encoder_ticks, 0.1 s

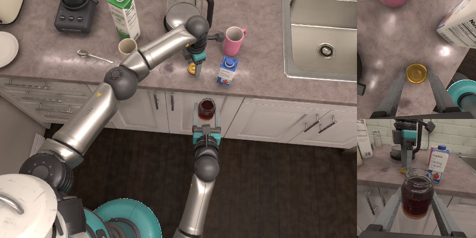R joints 43 -8 -50 75 -133 39 -19, 483 283 44, 39 86 -32, 91 -40 1, 55. L joints 84 44 -74 31 -102 91 -11, 506 450 13, 1 0 -100, 3 -100 0, 47. Torso joints 126. Camera 271 -21 936, 12 31 -94, 94 -35 0
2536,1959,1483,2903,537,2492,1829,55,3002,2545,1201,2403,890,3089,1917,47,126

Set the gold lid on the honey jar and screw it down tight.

2536,1960,1483,2906,536,2493,1830,45,3010,2547,1200,2407,889,3097,1919,38,127
